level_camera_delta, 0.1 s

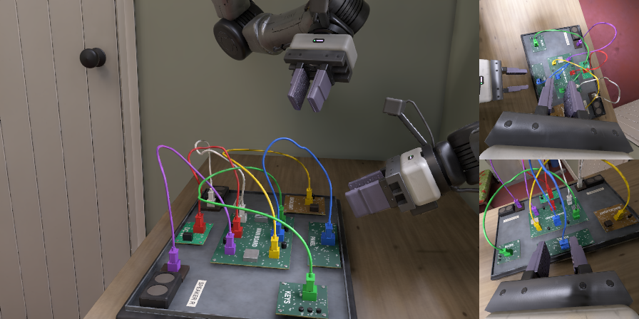R 175 234 625, -83 48 27, 31 1 95, 36. L 100 101 693, -35 75 -55, -84 0 54, 21. Base. Camera 344, 0 27 96, 100 -1 0

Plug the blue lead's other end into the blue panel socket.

R495479485496515491500 L504483507497500501500 B500500500
